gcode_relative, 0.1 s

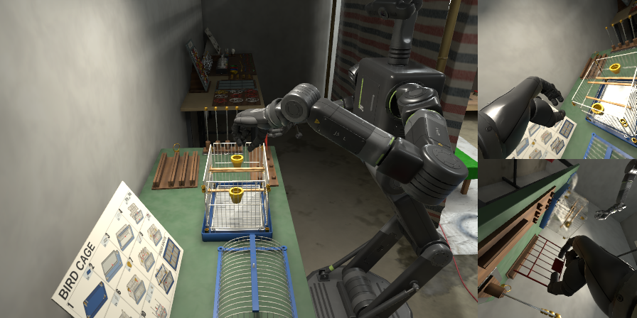R 381 -407 130, 99 -1 -16, 1 100 0, 21, tips 16 21 107, 17 69 108, 6 45 63, -10 43 56, -22 42 51. L 491 284 378, 26 -22 -94, -72 61 -34, 15, tips 15 -32 124, 24 -62 125, 6 -62 125, -10 -40 66, -21 -40 59. Base. Camera 517 1133 752, 0 -90 -44, -100 2 -2

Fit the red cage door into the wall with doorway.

T1 G91 G1 X-1.2 Y22.7 Z1.4 A0.0 B0.0 C0.0 S5.7
